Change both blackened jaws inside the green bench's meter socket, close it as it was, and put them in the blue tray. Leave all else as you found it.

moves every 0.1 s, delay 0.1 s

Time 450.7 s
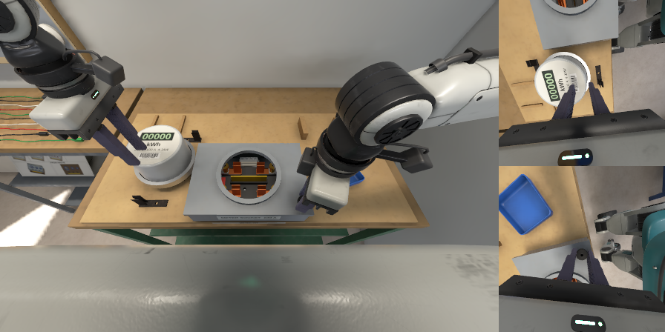C558 R531596284500600500463500407026e606522289 L434582307500600501501501400034e373522263 E500557

R500499498
R500500498
R500500498
R501500498
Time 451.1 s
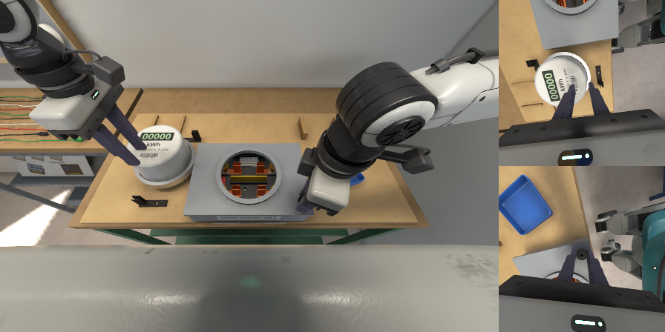C558 R531596284500600501463501407026e606522289 L434582307500600501501501400034e373522263 E500557

hold
R502500499
hold
hold
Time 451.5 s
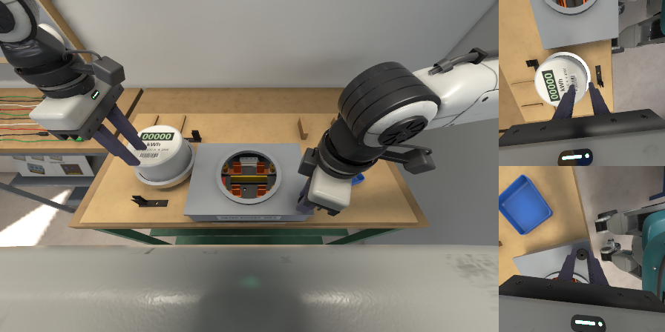C558 R532596284499600501463500407026e607522289 L434582307500600501501501400034e373522263 E500557

R501501499
R500501499
R500503499
R500504500
hold
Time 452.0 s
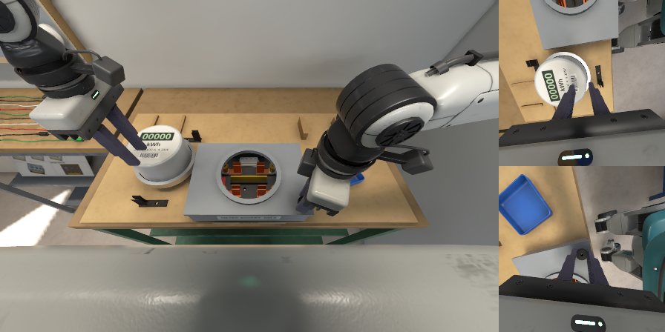C558 R532597284500600500463500407026e606523289 L434582307500600501501501400034e373522263 E500557

hold
hold
R500502499500524500500e500497500
R500503499500549500500
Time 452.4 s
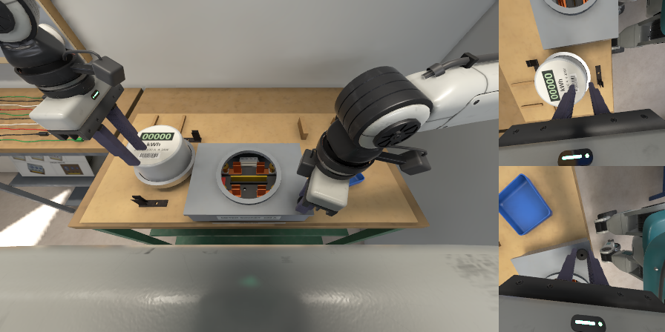C558 R532598284500600500451500413026e606522289 L434582307500600501501501400034e373522263 E500557

R500502499499558500500
R500502499499558500500e499496500
R500502499500559500500
R500502499499559500500
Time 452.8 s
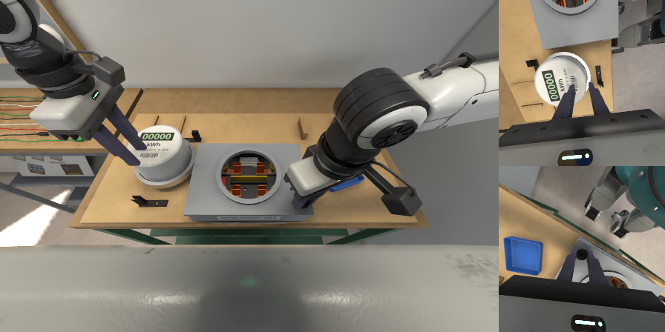C558 R532598284500600501402501482026e606521289 L434582307500600501501501400034e373522263 E500557

R500502499499558501500e499497499
R499502498500559501500
R499502499500559501500
R499502499500559501500e500495499
